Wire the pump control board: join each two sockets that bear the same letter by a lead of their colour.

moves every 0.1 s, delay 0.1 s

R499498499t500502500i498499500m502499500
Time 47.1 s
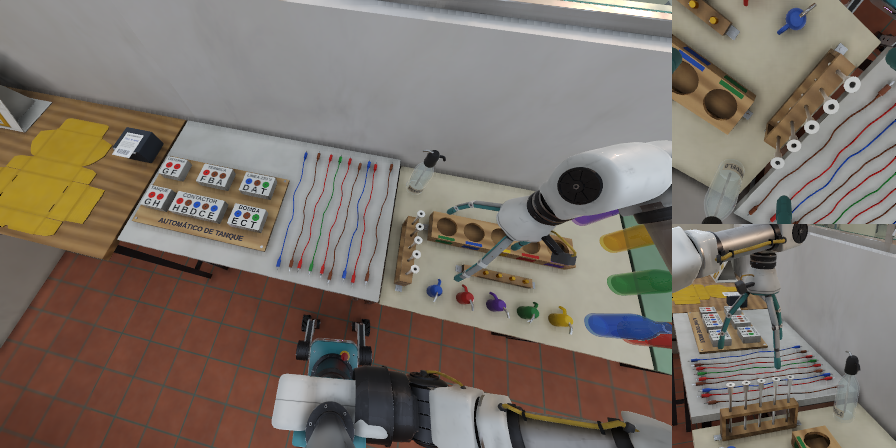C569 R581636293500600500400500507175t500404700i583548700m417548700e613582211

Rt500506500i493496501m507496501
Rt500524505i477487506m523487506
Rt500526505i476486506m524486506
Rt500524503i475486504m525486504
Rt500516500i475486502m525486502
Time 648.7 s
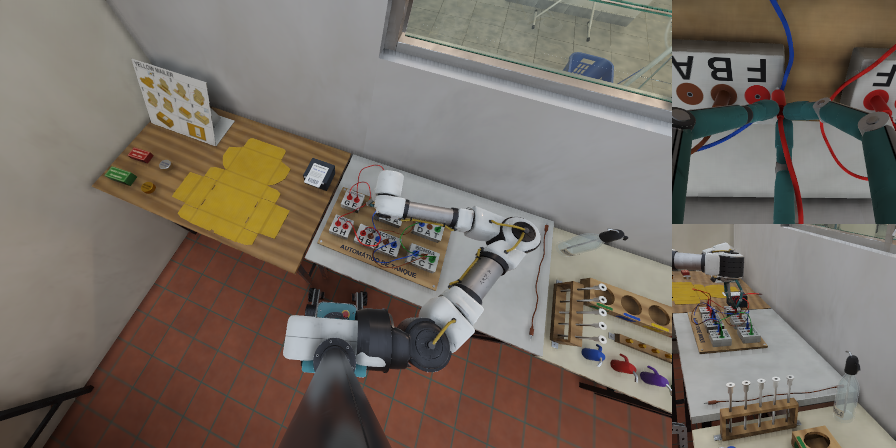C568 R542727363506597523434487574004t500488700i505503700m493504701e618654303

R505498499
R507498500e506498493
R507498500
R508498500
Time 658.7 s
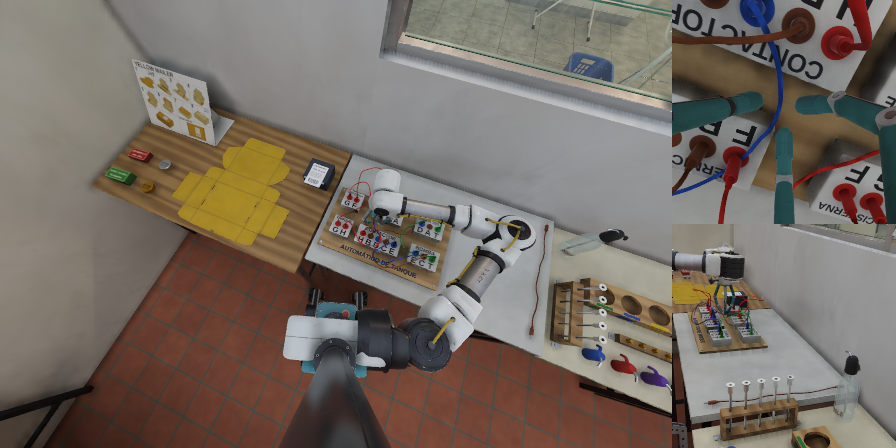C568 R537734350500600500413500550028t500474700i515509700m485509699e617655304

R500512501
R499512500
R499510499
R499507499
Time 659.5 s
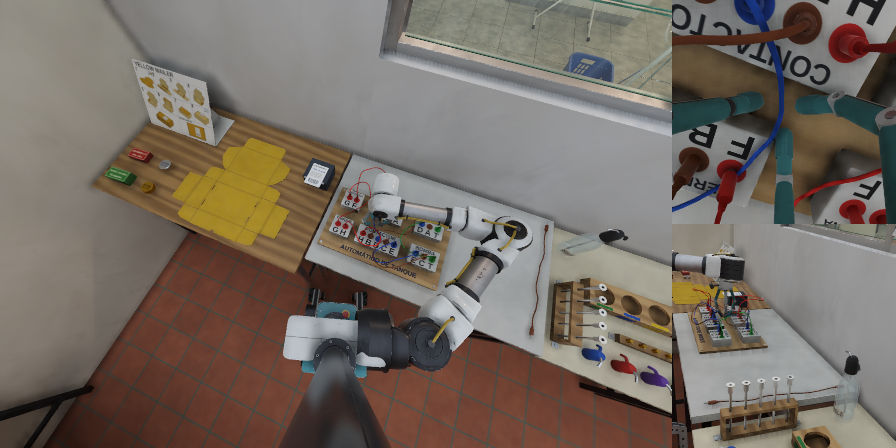C568 R538740350500600500414500550028t500474700i515509700m485509699e616657304

Rt500502501i497499501m503498501
hold
Rt500503501i496498500
Rt500504501i495497500m504497500
Rt500505500i495497499m504497499
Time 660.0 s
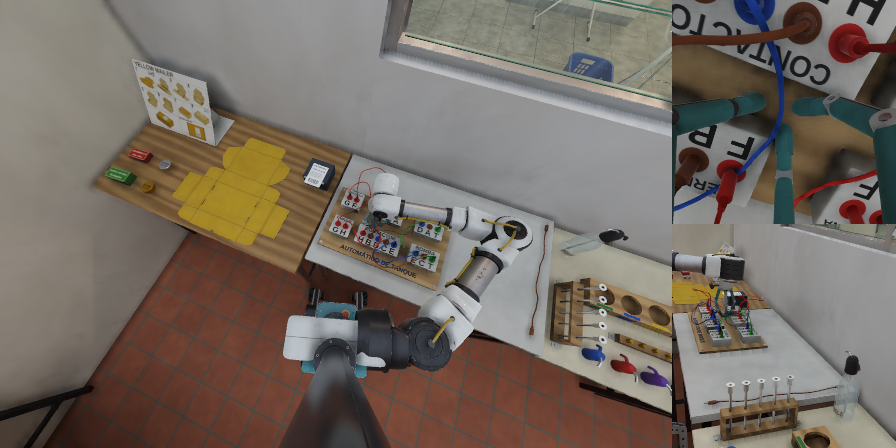C568 R538740350500600500414500550021t500476701i512507700m488507700e616658304

Rt500506499i495497499m505497499
Rt500506499m504498499
Rt500505500
Rt500505500i499499500
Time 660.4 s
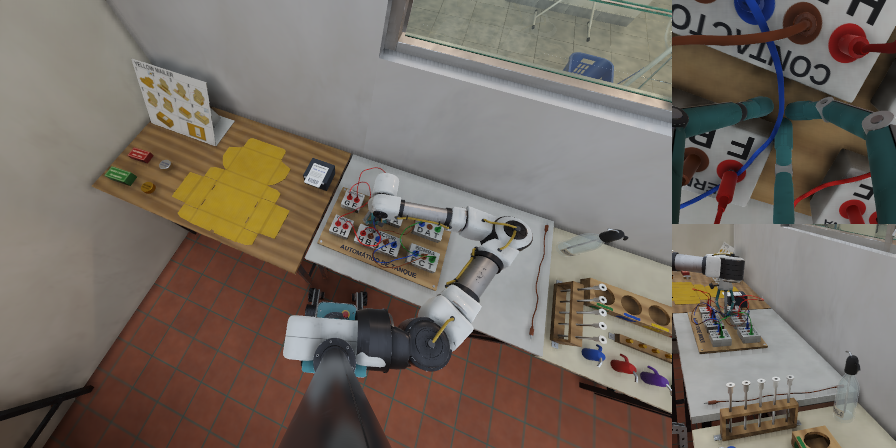C568 R538740350500600500414500550008t500484700i506504700m493504699e616658304

Rt500506499
Rt500505499
hold
hold
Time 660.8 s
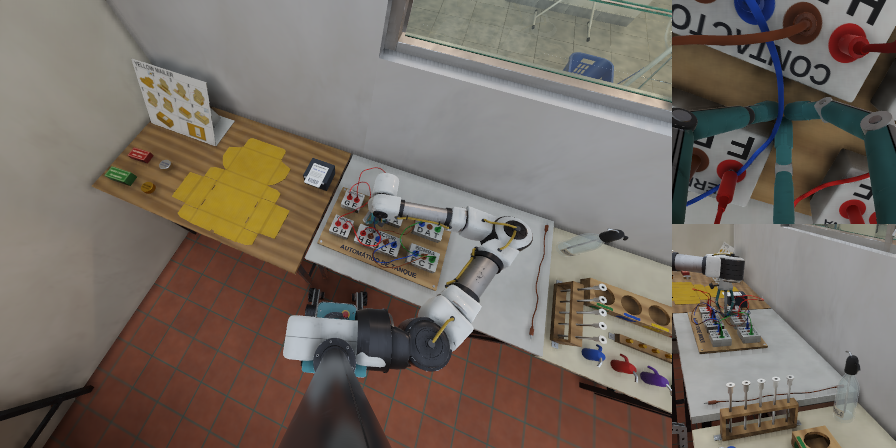C568 R538740350500600500414500550002t500491700i506503700m494503699e616658304

R495498500501499499500
R491497502
R487497504
R486496505
R488494505
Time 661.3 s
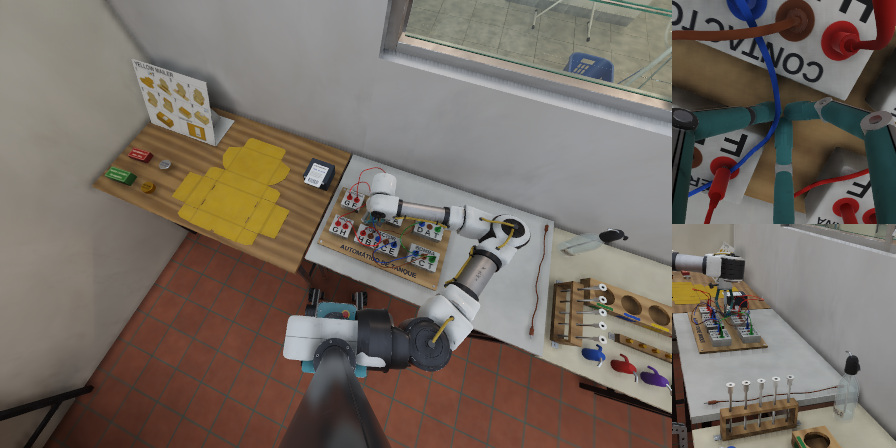C568 R536739351501600501413500549002t500491700i506503700m494503699e615658306

R490492504
R494489503
R497487501
R501486499
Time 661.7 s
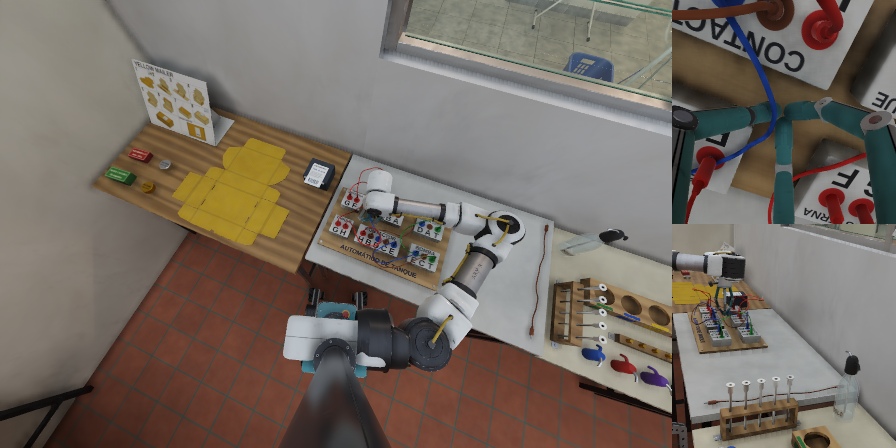C569 R533738352501600500413500549002t500491700i506503700m494503699e612657308

R504486496
R508489494
R511491493
R513495492
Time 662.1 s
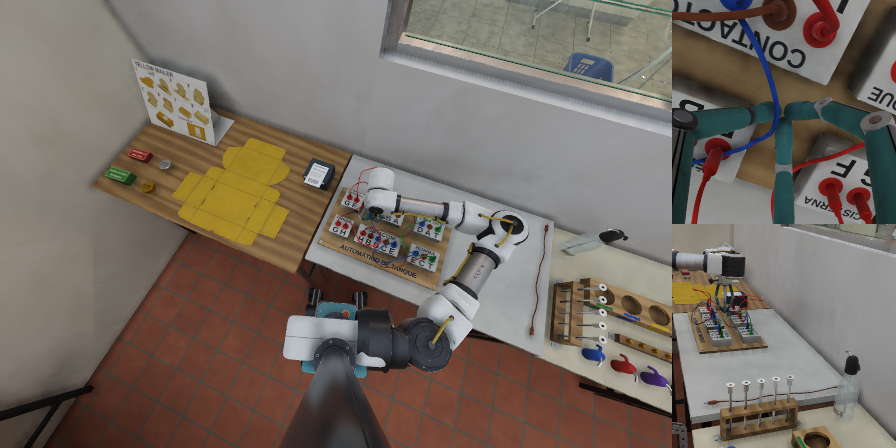C569 R534734352501600501413500549002t500491700i506503700m494503699e614655307

R513497492
R512499493
R510500494
R506500496
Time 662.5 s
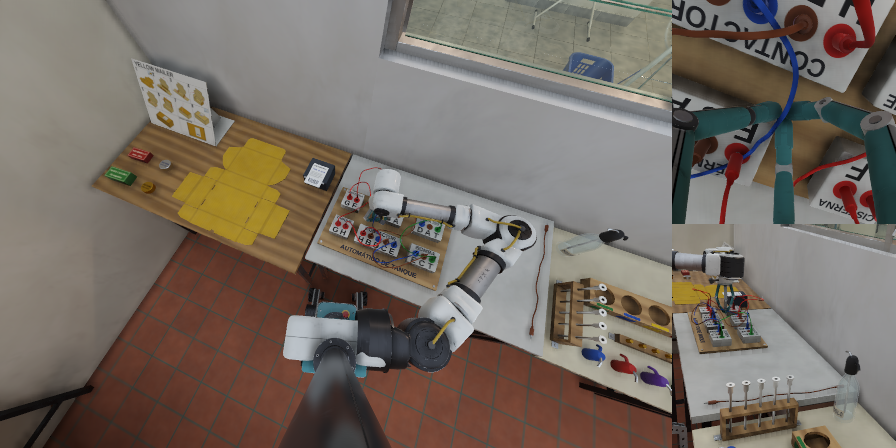C568 R538733350501600501413500549002t500491700i506503700m494504699e617655304

hold
hold
hold
Rm497502499
hold
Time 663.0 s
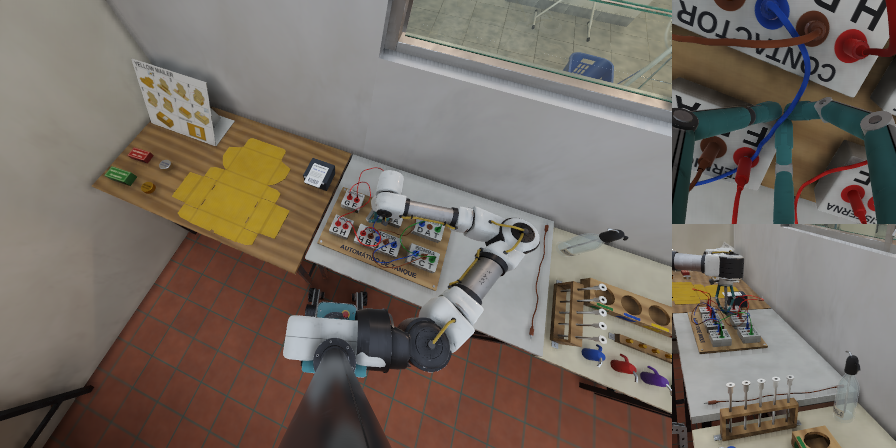C569 R540733349501600501413500549002t500491700i506503700m494504699e618655302

Rm497502499
Rm496502500
Rm495502500
Rm495502500
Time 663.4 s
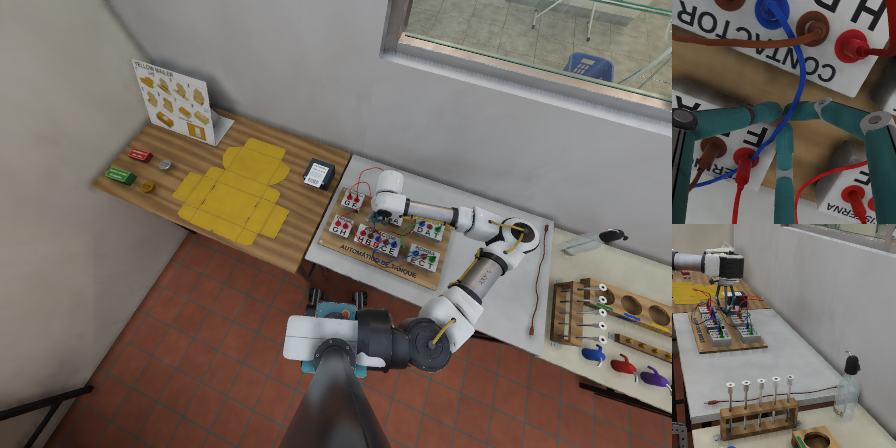C568 R540733349501600501413500549006t500491700i506503700m489507698e618655302

Rm495502500
Rm495503501
Rm495503501
Rm495503501
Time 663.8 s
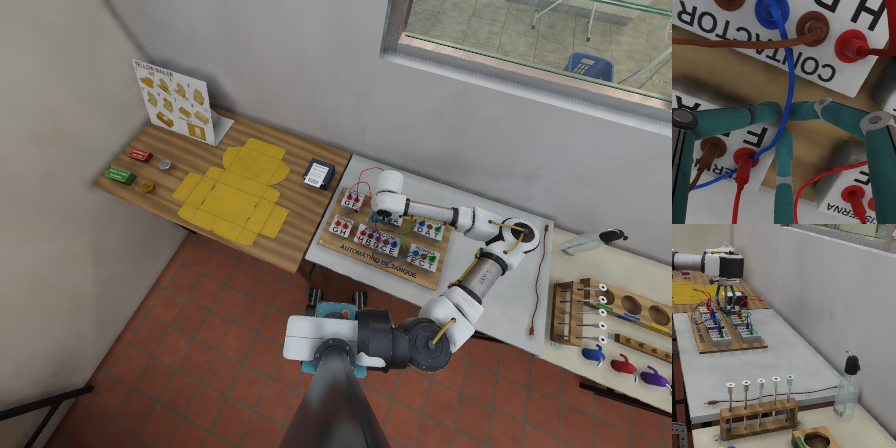C568 R540733349501600501413500549010t500491700i506503700m483510699e618655302

Rm495502500
Rm495502500
Rm496502500
hold
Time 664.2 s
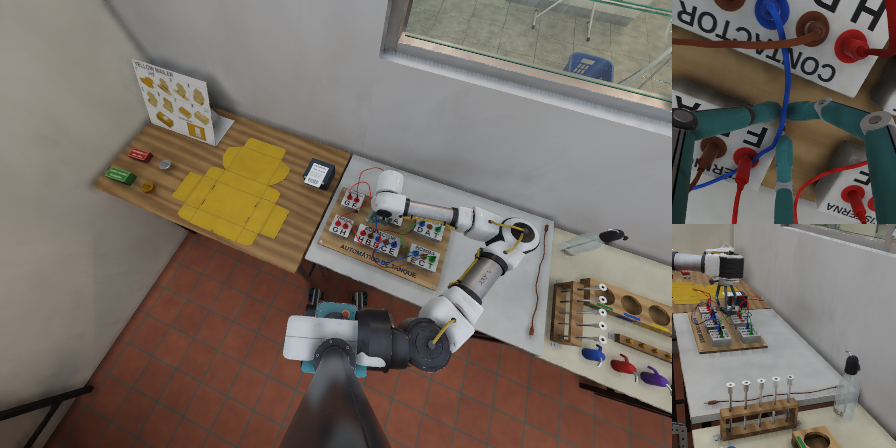C568 R540733349501600501413500549015t500491700i506503700m477513699e618655302

hold
R497496503
R494493508
R493489513500498500500e494494507
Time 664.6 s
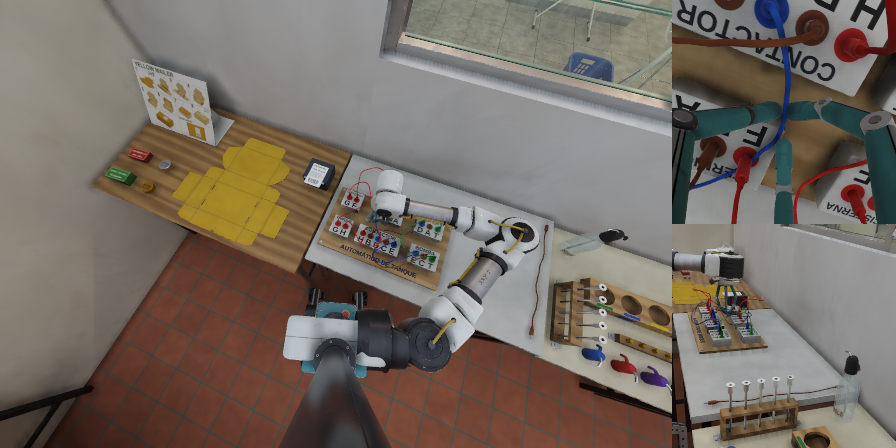C568 R540733350501600501413500549017t500491700i506503700m475514700e618655303

R495487517500496500500e494492507
R500484519500492501500
R505484519500490501500
R510487517500490500500
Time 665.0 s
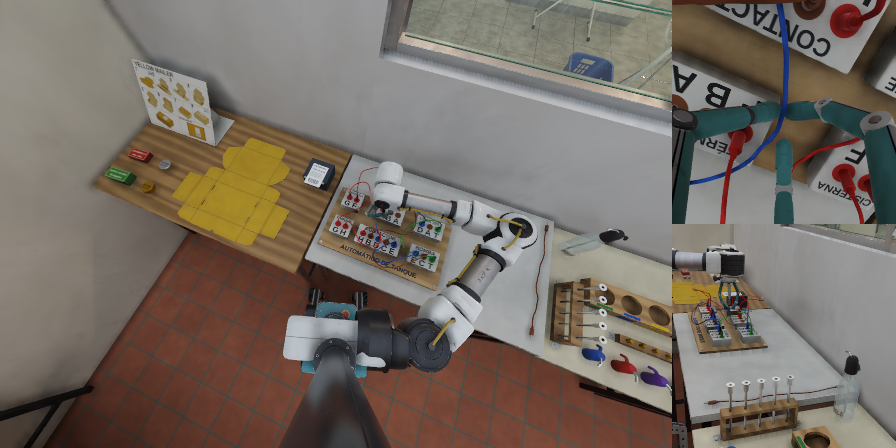C568 R539729355500600500410500545017t500491700i506503700m475514700e616652305

R514491513
R516495508
R515497504
R510498502
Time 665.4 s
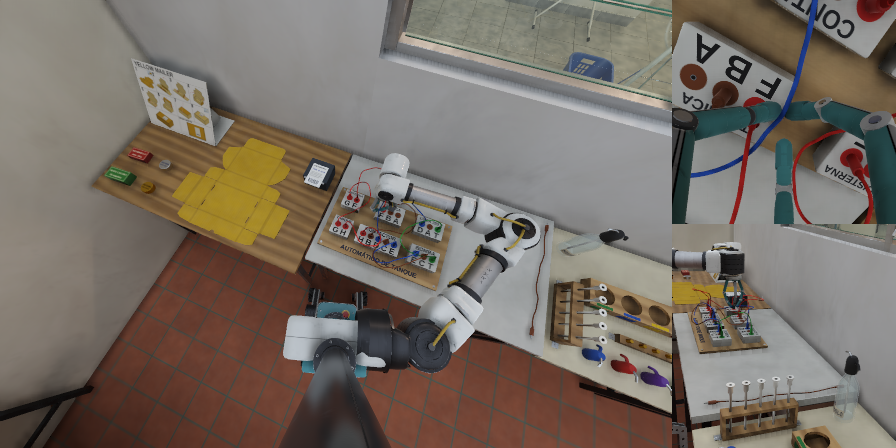C569 R543727359500600500408500538017t500491700i506503700m475514700e616651304

hold
hold
R499499499
hold
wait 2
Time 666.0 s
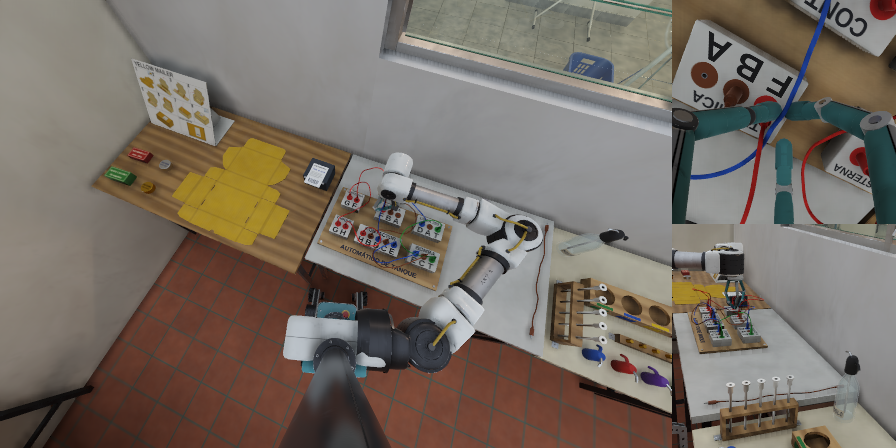C569 R545727360500600500408500538017t500491700i506503700m475514700e617651303

R503500500500499500500
R507501501
R509502502
R508502503
R505502504
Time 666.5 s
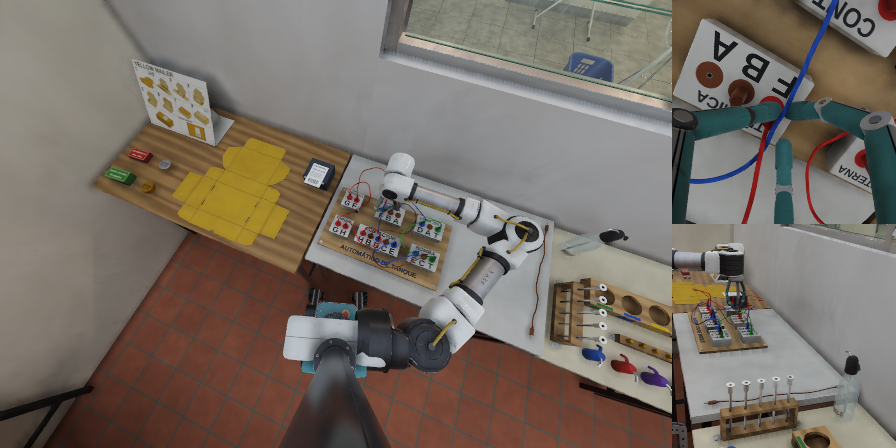C568 R547728360500600500407500537017t500491700i506503700m475514700e618652302

R503501505
R501500505
R500500504
R499499503500500500500
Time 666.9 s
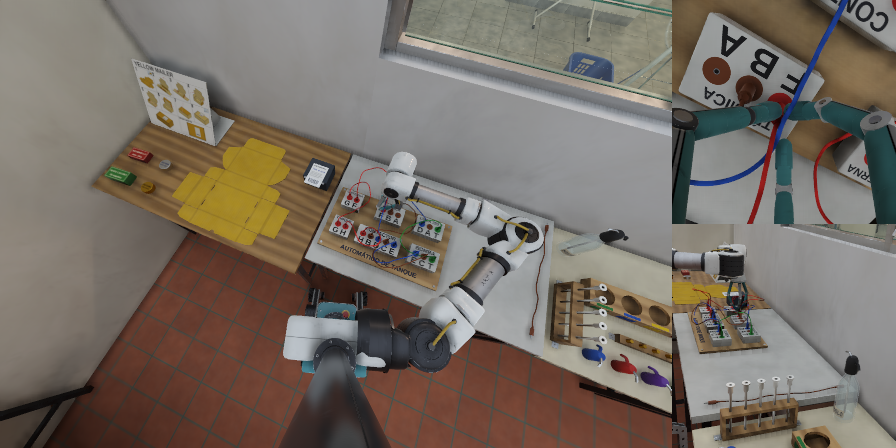C569 R549729362500600500407500537017t500491700i506503700m475514700e618652302

hold
R499498500
hold
Rt500501500
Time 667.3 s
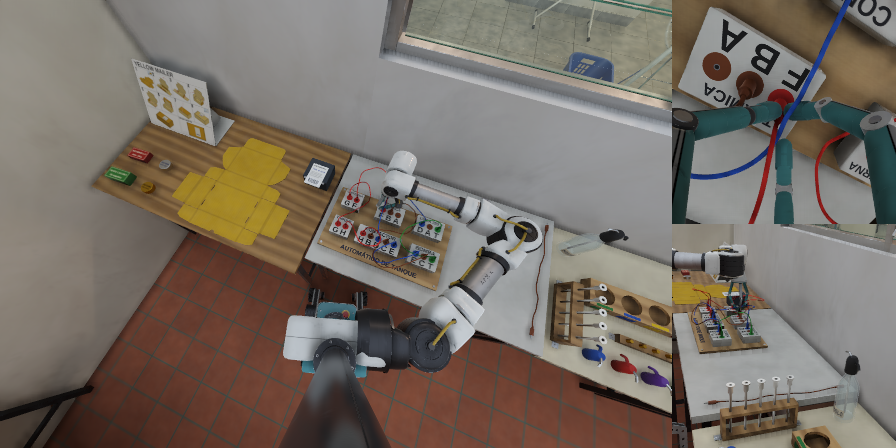C568 R549729363500600500407500537017t500491700i506503700m475514700e618652303

Rt500501499
hold
R501499500t500501499
Rt500501500
R502499501
Rt500500501
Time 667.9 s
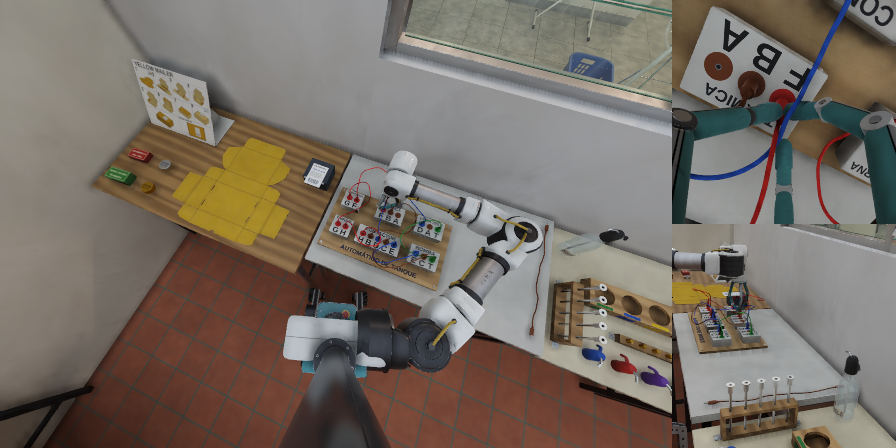C568 R549729363500600500407500537016t500492699i506503700m475514700e618653302

Rt500500501
Rt500500501
Rt500500501
Rt500499500
Rt500499499
Rt500500499m504498501
Rm503498501
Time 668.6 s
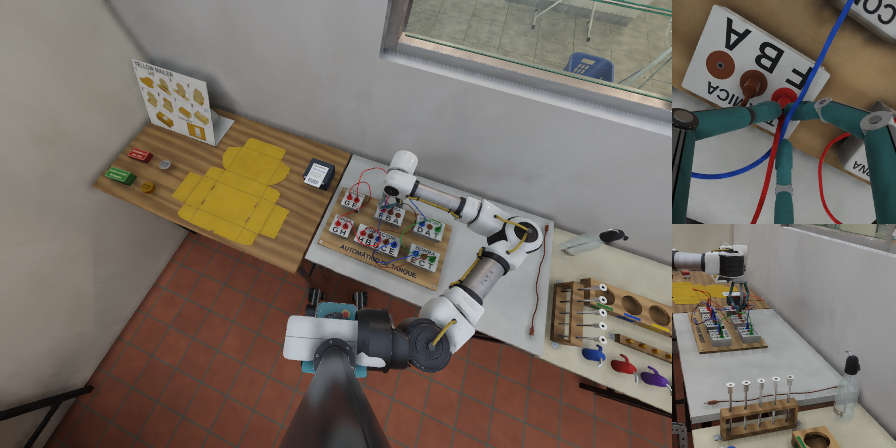C569 R550729364500600500407500537017t500491700i506503700m475514700e618653302

Rm503498501
Rm504498500
Rm505497500
Rm505497500
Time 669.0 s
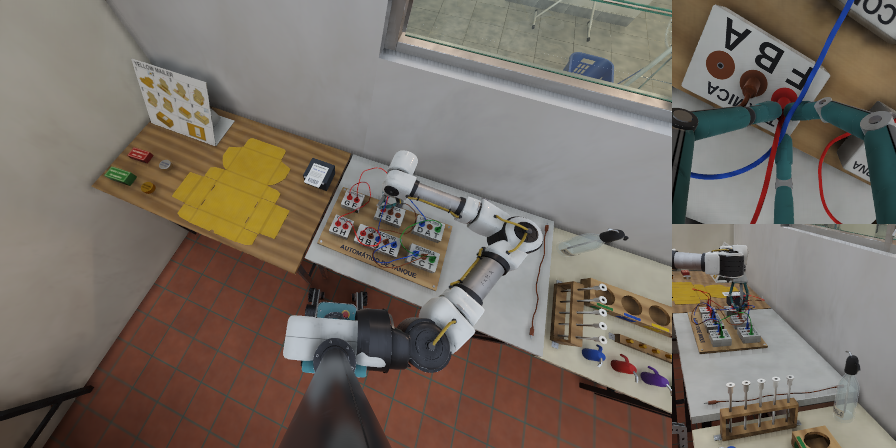C569 R550729363500600500407500537013t500491700i506503700m480512701e618653302

Rm505497500
Rm505497500
Rm505497499
Rm505497499
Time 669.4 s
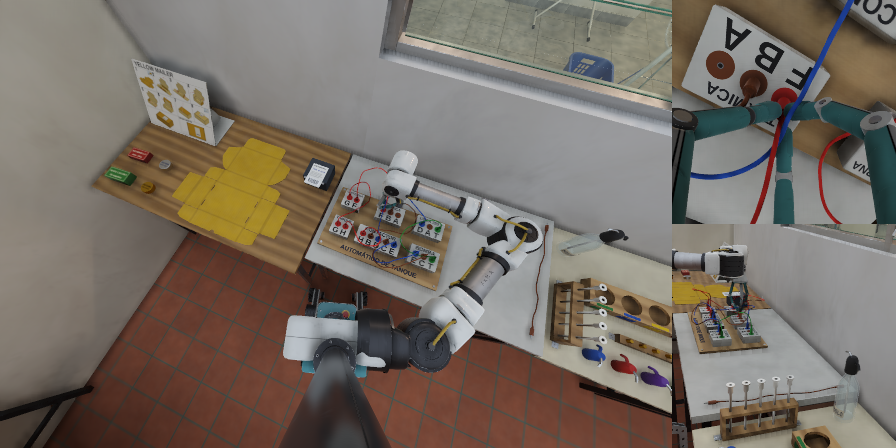C569 R550729363500600500407500537008t500491700i506503700m487508701e618653302

hold
hold
Rm504498500
hold
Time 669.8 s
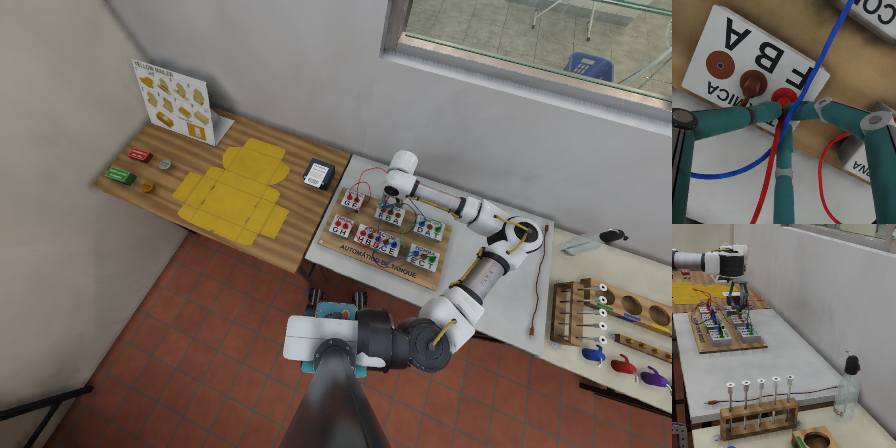C569 R550729363500600500407500537005t500491700i506503700m490506700e618653302

Rm504498500
Rt500501500m505497500
Rt500502500m505497499
Rt500503499m507496498
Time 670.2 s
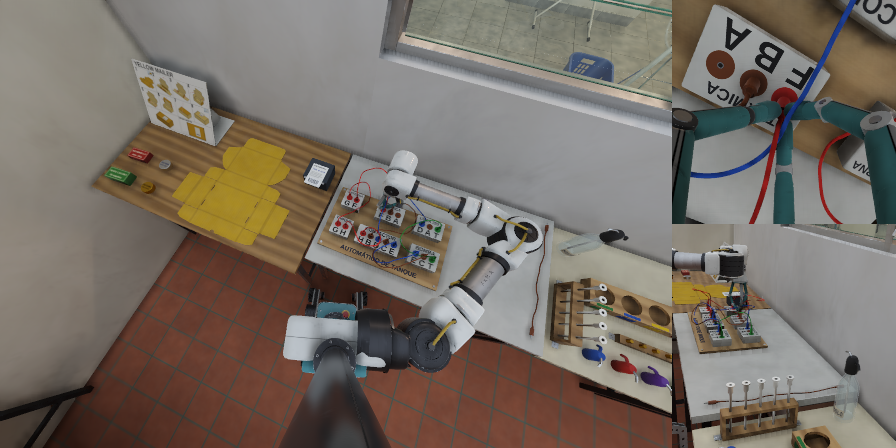C569 R550729364500600500407500537004t500490700i506503700m492504701e618653302

Rt500504498
Rm506496498
Ri498499499
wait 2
Rt500505499m501499498
hold
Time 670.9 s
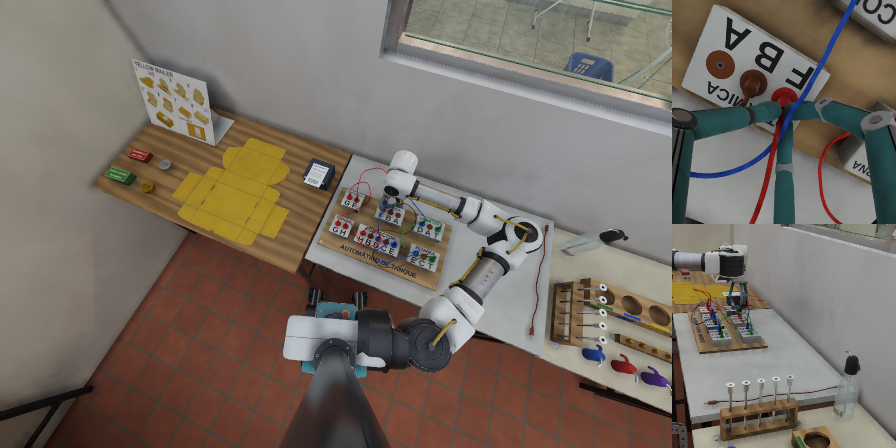C569 R550729364500600500407500537003t500491699i506503700m493504701e618653302

Rm501498498
Rt500505499i498498499m504495498
Rt500506499m505494498
Ri497497499m504494498
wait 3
R498501499
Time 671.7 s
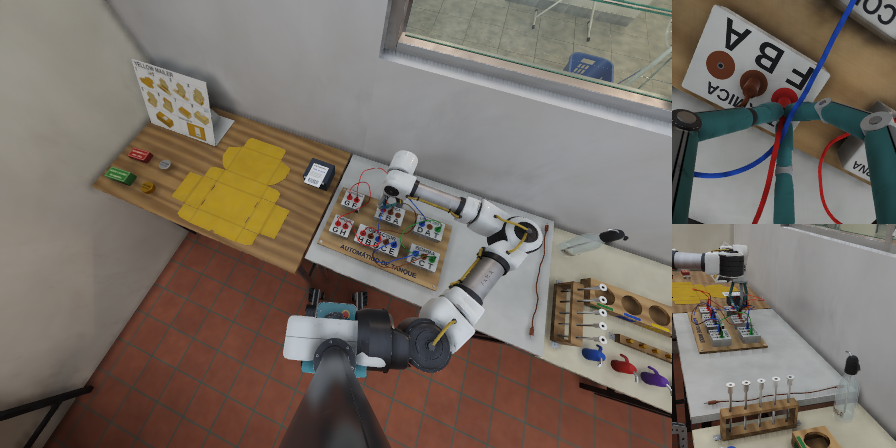C568 R550729363500600500407500537003t500493700i505504700m492505700e618653302

R498504498
R498507497
R499509497
R500511497t500505498i500499500m505498500
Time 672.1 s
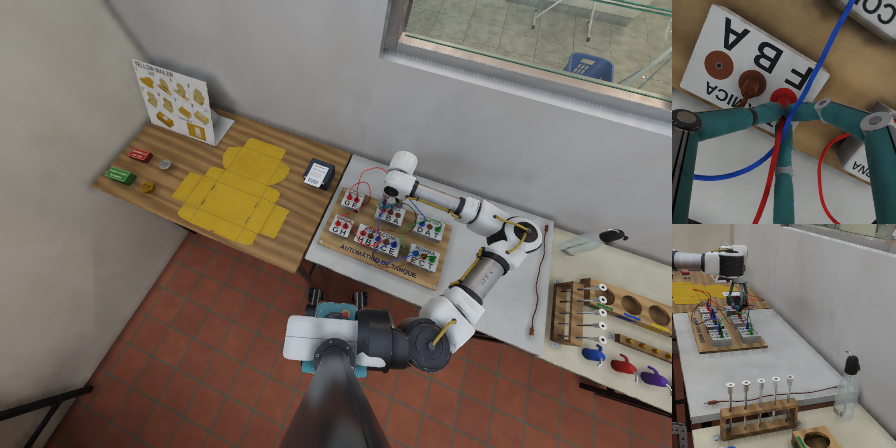C568 R550730364500600500407500537003t500493700i505504700m491505700e618653303

R500512497t500507497i501499500m505498499
R500513497t500508497i501498500m505497499
R500513497i500497499m503498499
R500513497i499496500
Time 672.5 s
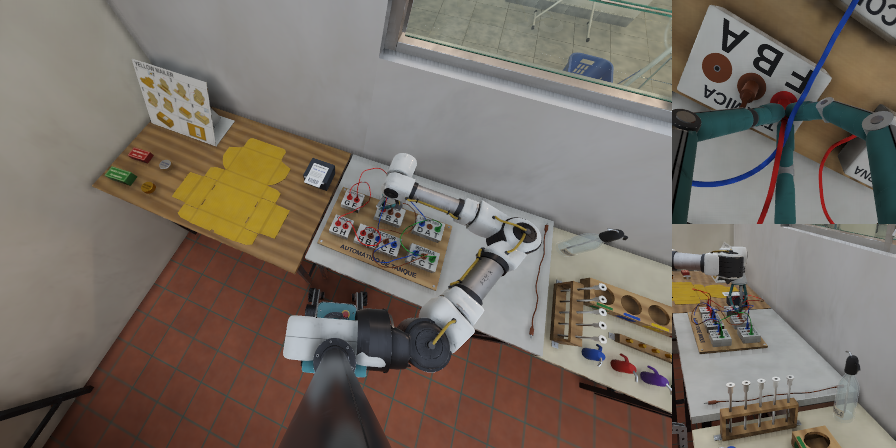C568 R550731364500600501407499537003t500494699i506504699m492506700e619654303

R500511497i499497500
R499506498
R498500499e500498500
R498499500
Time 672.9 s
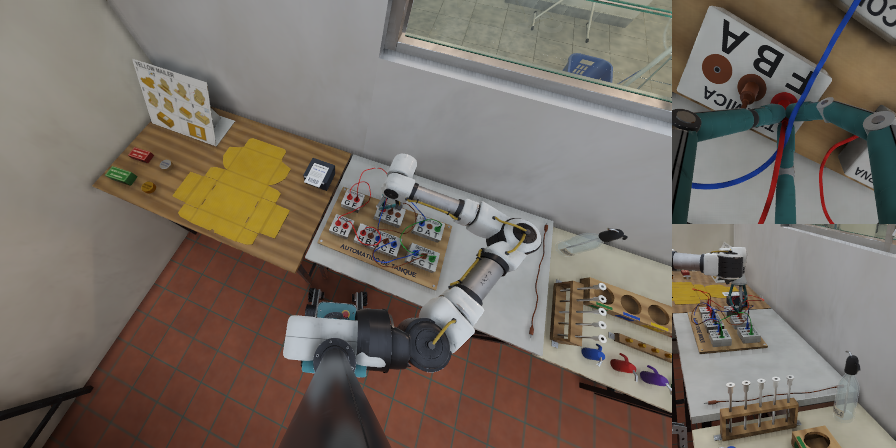C568 R550732364500600501407499537003t500495698i506505699m492507699e619654303

hold
R498500499t500503500
Rt500504499
Rt500505499
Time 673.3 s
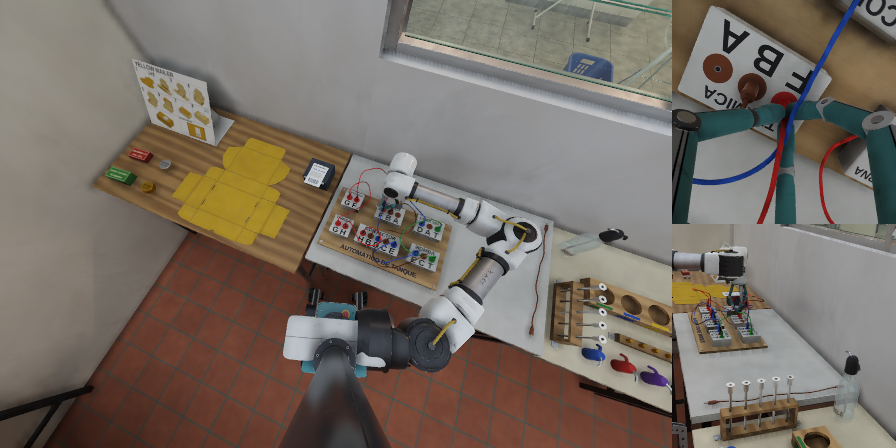C568 R550731364500600500407500537003t500494699i507504700m492507700e618653303

Rt500506498
Rt500497499i503502499m497502499
hold
hold
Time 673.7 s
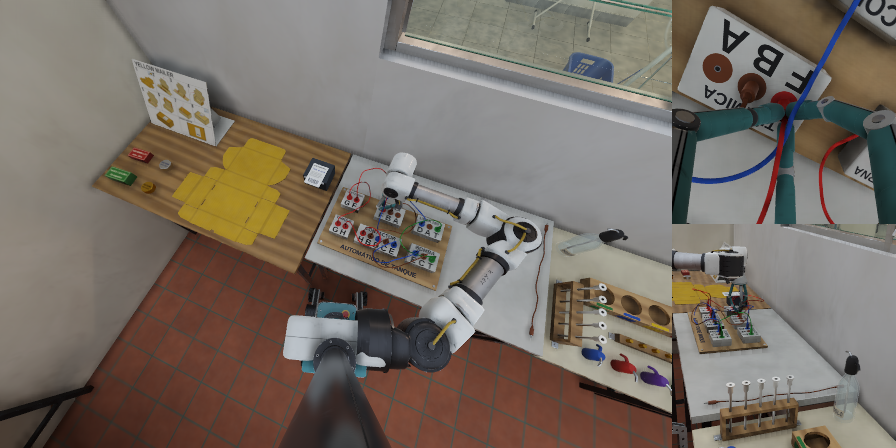C568 R550731364500600500407500537006t500493699i508505699m491507699e618653303

Rt500497499i504502500m496502500
Ri505502500m495503500
Rt500497499i505502500m495503500
Rt500494501i505503501m494503501
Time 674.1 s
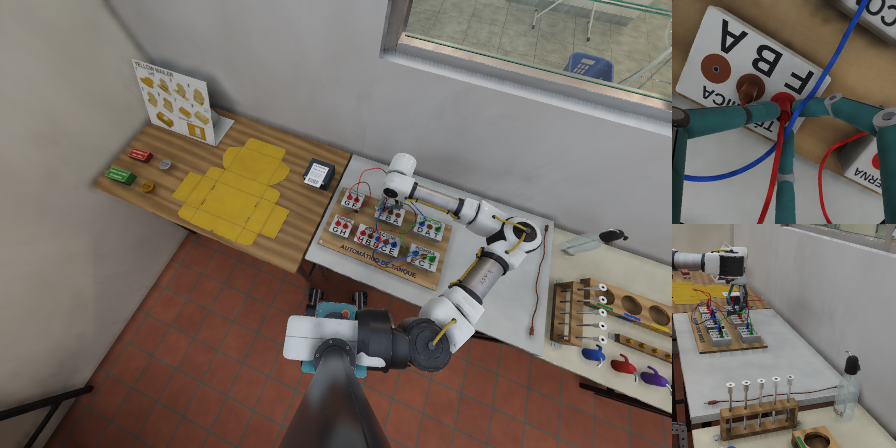C568 R550732363500600500407500537016t500489697i513508699m486510699e618653302

Rt500493502i505503501m494502501
Rt500493501i505503500m494502500
Rt500494501i505502500m495502500
Rt500494501i505502500m495502500
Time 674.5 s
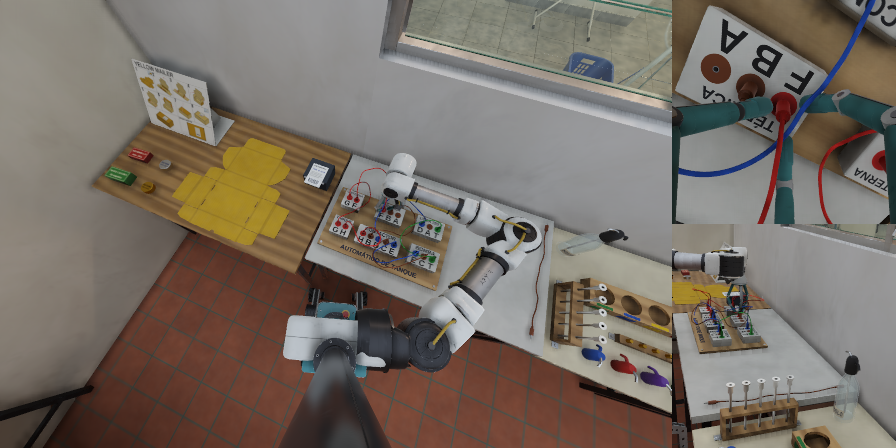C569 R550732363500600500407500537031t500482699i519511699m478513700e618653302

Rt500493501i505503500m495502500
Ri505503500m495503500
Rt500494500i505503500m495503500
Rt500494501i506503501m495503500
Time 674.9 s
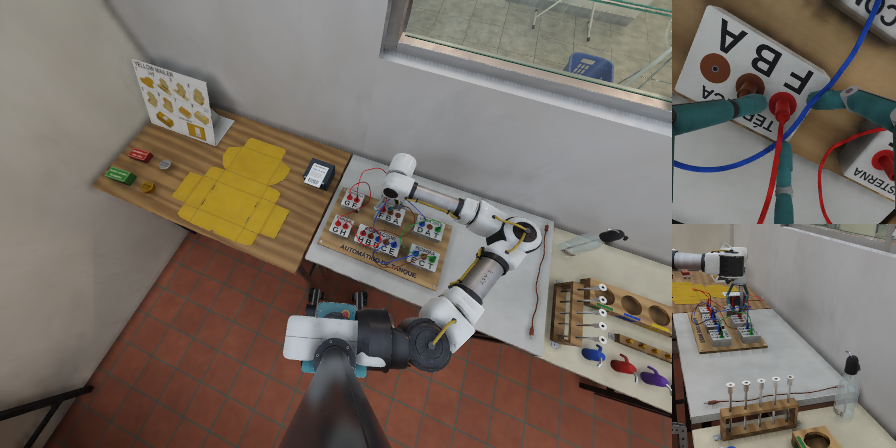C569 R550732363500600500407500537043t500477699i525515699m472516700e618653302

Rt500494501i506503500m495503500
Rt500493501i505502500m495503500
Rt500492501i505502499
Ri504502500
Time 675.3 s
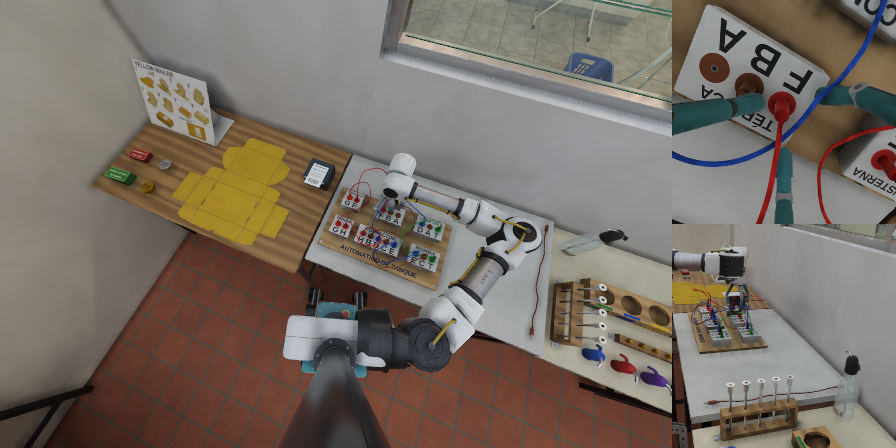C569 R550732363500600500407500537053t500476699i531518700m466520700e619653302

Rt500491502
hold
Rt500493501i505503500m504498500
Rt500504500i508504500m505497500
Rt500503501i508504501m505497500
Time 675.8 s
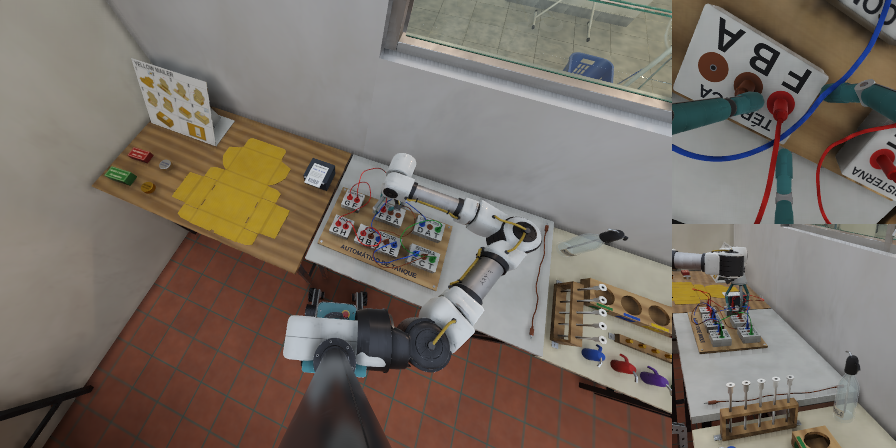C569 R550732363500600500407500537057t500475699i536521700m467519700e619653302

Rt500503501i508504500m505497500
Rt500502500i508504500m505497500
Ri507504500m505497500
Ri507504500m505497500
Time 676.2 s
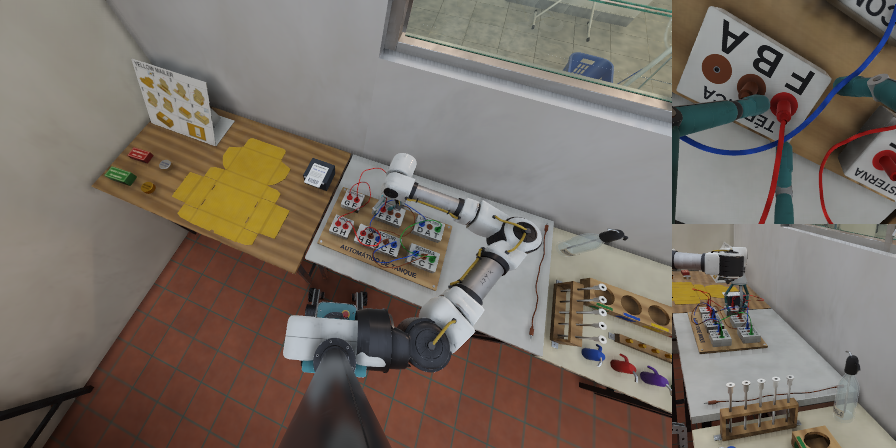C569 R550732363500600500407500537056t500480700i546527700m474515700e619653302

Ri505503500m505497500
Rm505497500
Rm505497500
hold
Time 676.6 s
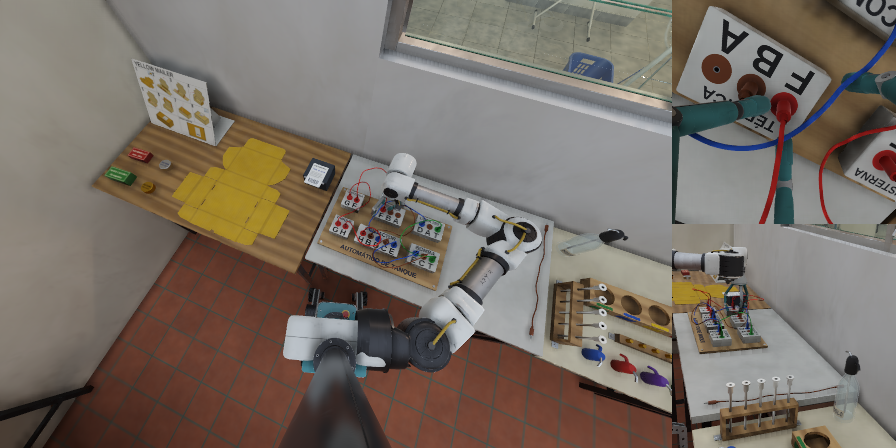C569 R550732363500600500407500537055t500481700i551530700m480512700e618653302

hold
hold
Ri508504499m496502500
Rm495503500
Ri508504499m495503500
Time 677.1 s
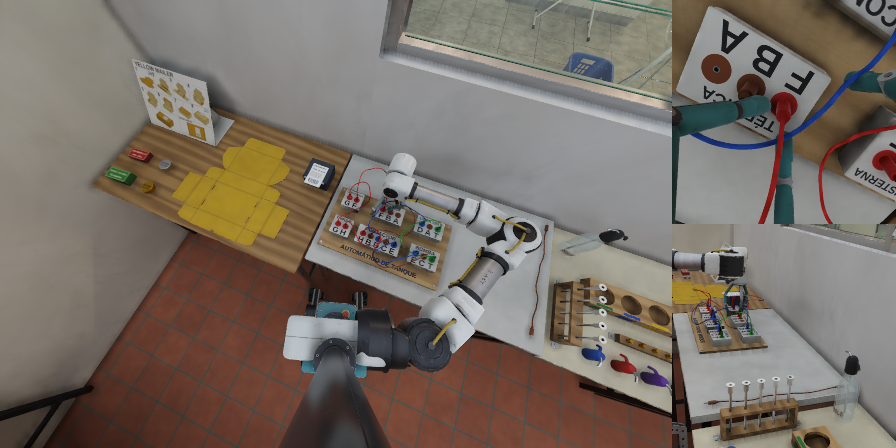C569 R550732363500600500407500537058t500481700i555533700m480511700e618653302

Ri507503499m495503500
Rm494503500
Rm494503500
Ri503501500m494503500
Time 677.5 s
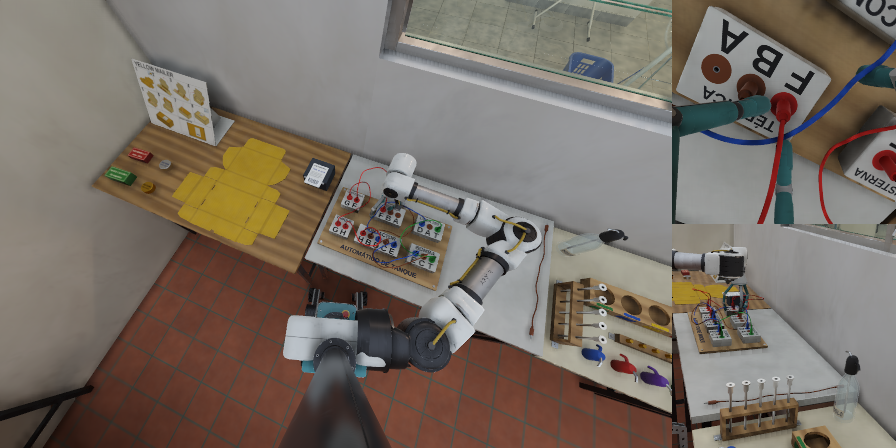C569 R550732363500600500407500537068t500480700i562536699m473515700e618653302

Rm494503500
Rm494503500
Ri502501500m495504500
Ri502501500m495504500
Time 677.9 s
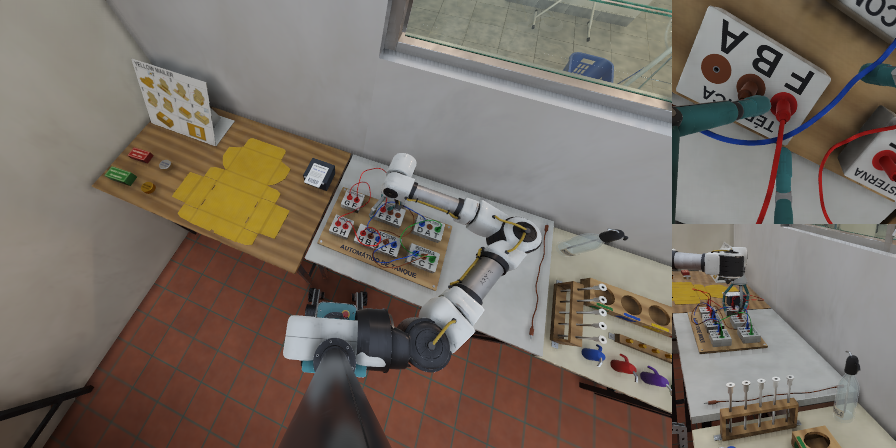C569 R550732363500600500407500537075t500480700i563537699m466519700e618653302

Rm495503500
Ri502501500m495502499
Ri502501500
R499493499i503501500m499501500
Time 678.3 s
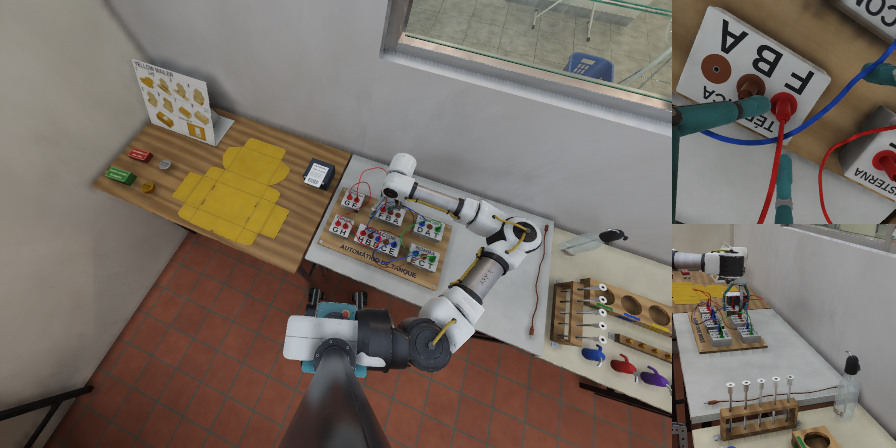C569 R550732363500600500407500537081t500480700i565538699m460523699e618653302

R498484499
R497474500
R496466500i503501500
R496469500
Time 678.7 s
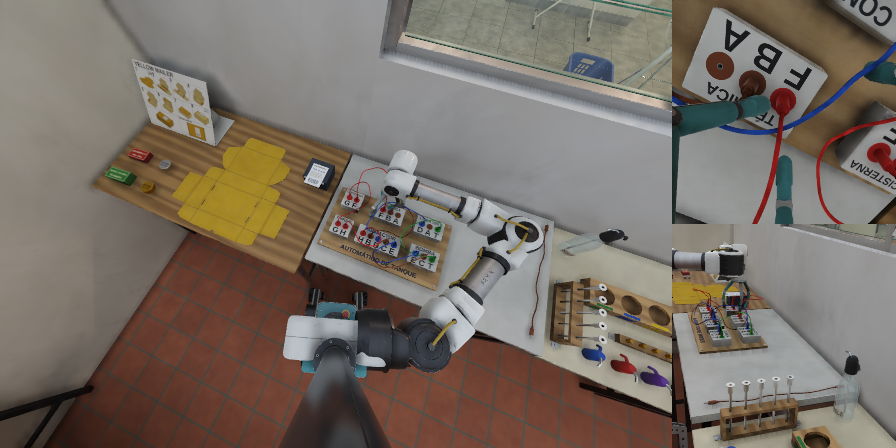C569 R549727363500600500407500537083t500480700i566539699m460524700e618652302

R497479500
Ri502500500
hold
Ri501500500
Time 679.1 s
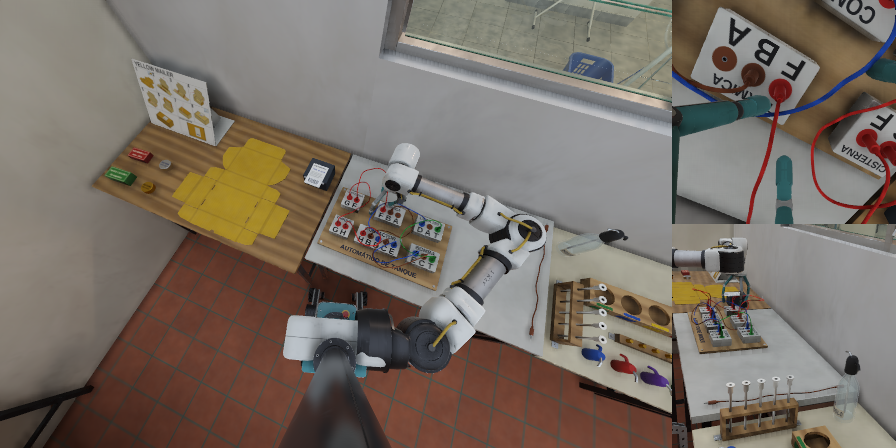C569 R549721364500600500407500537085t500480700i569540699m460524700e618649303

hold
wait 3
Ri500500501
Ri506503499
Ri506504498
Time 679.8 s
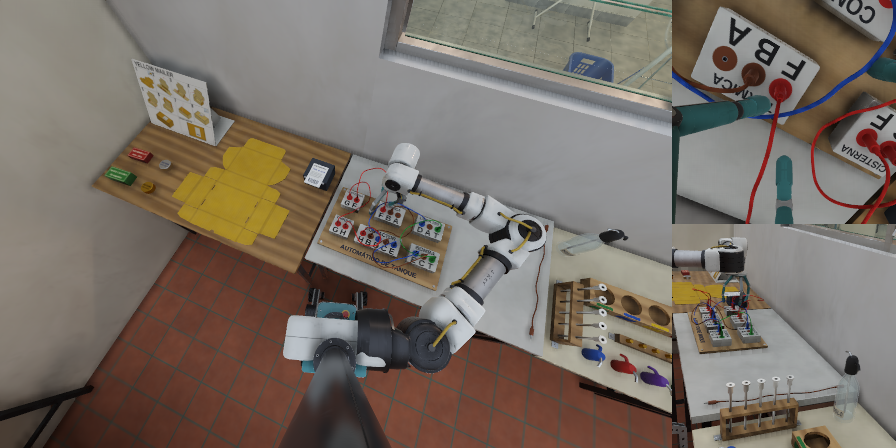C569 R549721364500600500407500537085t500480700i570540700m460524700e618649303

Ri507504498
hold
Ri503501500
Ri503501500
